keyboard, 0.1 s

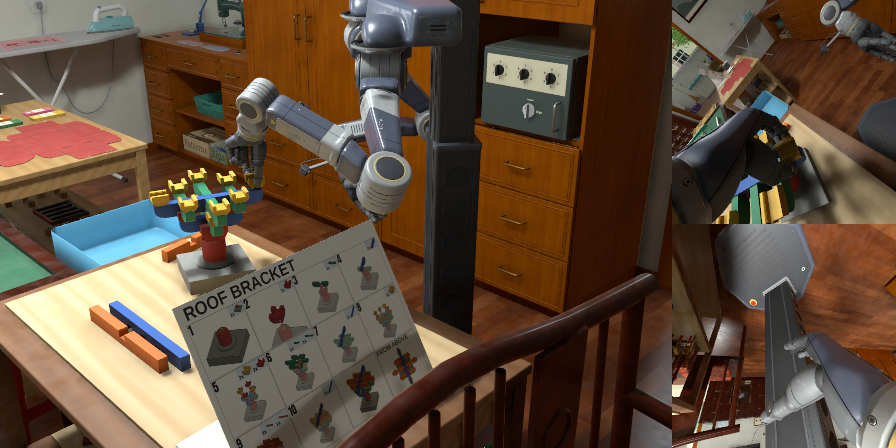R 69 774 1915, 46 13 -88, 29 91 29, 96, tips 15 -12 123, 21 106 124, 4 106 125, -13 107 122, -28 104 102. L -196 578 1598, -2 100 2, 37 3 -93, 31, tips 15 -23 124, 24 -69 125, 6 -69 125, -10 -43 56, -22 -42 51. Base. Camera 1606, -1 40 92, 100 3 0

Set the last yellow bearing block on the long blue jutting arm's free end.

L> a1 f2 x15
